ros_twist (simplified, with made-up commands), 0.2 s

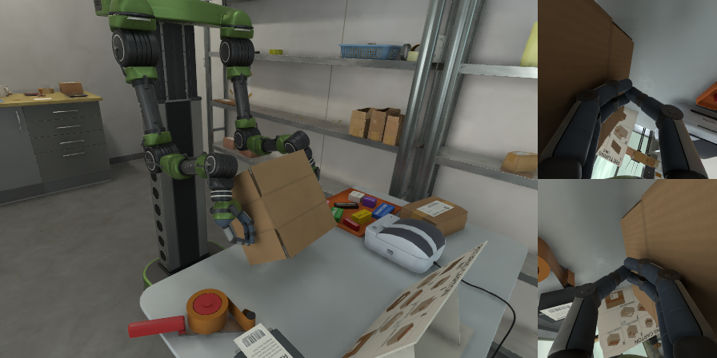R 621 -191 149, 37 37 -85, -19 93 33, 0, tips 0 -4 145, 12 4 146, -12 5 146. L 609 134 149, 40 -35 -85, 11 94 -33, 0, tips 0 6 144, 12 -2 146, -12 -2 146. Base. Camera 1181 -697 666, -64 67 -39, 71 70 4

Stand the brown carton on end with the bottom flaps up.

right_twist: {linear: {x: -0.020, y: -0.020, z: -0.031}, angular: {x: -0.02, y: 0.70, z: 0.00}}
right_gripper: {position: 0.000}
right_thumb: {thumb_x: 0.000, thumb_y: 0.000, thumb_z: 0.000}
right_index: {index_x: 0.000, index_y: 0.000, index_z: 0.000}
right_middle: {middle_x: 0.000, middle_y: 0.000, middle_z: 0.000}
left_twist: {linear: {x: -0.021, y: -0.020, z: -0.034}, angular: {x: 0.00, y: 0.72, z: -0.01}}
left_gripper: {position: 0.000}
left_thumb: {thumb_x: 0.000, thumb_y: 0.000, thumb_z: 0.000}
left_index: {index_x: 0.000, index_y: 0.000, index_z: 0.000}
left_middle: {middle_x: 0.000, middle_y: 0.000, middle_z: 0.000}
cmd_vel: {linear: {x: 0.000, y: 0.000}, angular: {z: 0.00}}
